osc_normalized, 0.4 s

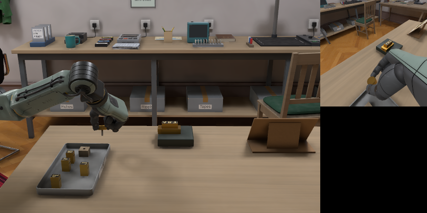R 608 7 90, -40 40 -82, 87 46 -19, 11, tips 19 35 148, 22 75 150, 8 54 76, -13 51 67. Base. Camera 825 -1101 550, -3 94 -33, 100 3 -1

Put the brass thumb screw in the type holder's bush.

[0.128, 0.099, 0.005, -0.310, -0.039, 0.323, 1.00, 0.000, 0.000, 0.000, 0.000, 0.000, 0.000, 0.000, 0.000, 0.000, 0.000, 0.000, 0.000, 0.000, 0.000, 0.000]
